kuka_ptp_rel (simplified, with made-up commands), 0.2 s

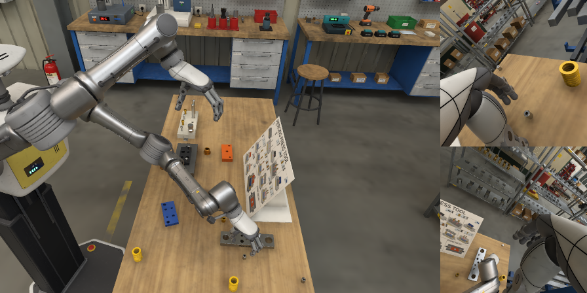R joints 121 22 -68 50 -100 92 -126, 659 129 573, 0 0 -100, 100 0 0, 104, tips 9 -10 133, 25 112 135, 7 113 135, -11 113 131. L joints 62 12 -47 47 35 -55 29, 854 59 63, -2 1 -100, -97 23 2, 67, tips 12 -9 134, 26 -92 135, 7 -93 136, -11 -43 71. Torso joints 834. Base. Camera 918 -565 1031, -20 75 -63, 96 29 3

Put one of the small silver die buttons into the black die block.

R: PTP_REL {A1 0.05, A2 -0.08, A3 -0.01, A4 -0.05, A5 -0.01, A6 0.03, A7 0.02}
L: PTP_REL {A1 2.39, A2 -2.36, A3 -0.49, A4 -6.05, A5 1.71, A6 3.02, A7 -2.16}
